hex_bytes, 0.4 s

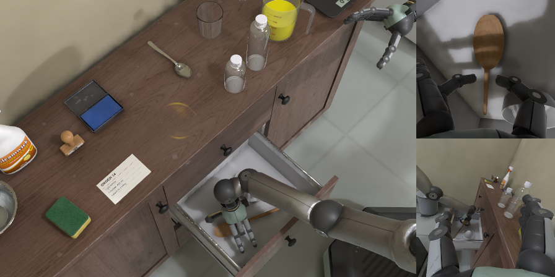R 409 1084 838, -83 7 -56, -54 -39 75, 126, tips 0 -75 145, 23 74 147, 0 74 147, -23 74 147. L 75 1653 506, 19 97 -13, -31 18 93, 32, tips 0 26 129, 23 -103 129, 0 -23 131, -23 -99 133. Camera 2017, -2 89 45, 100 2 0

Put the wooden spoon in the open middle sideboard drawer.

8008008008008008000008008008008008008008008008008008008006EA78B41D6B485D7FE8438008A189F80080080080077F87980080E810
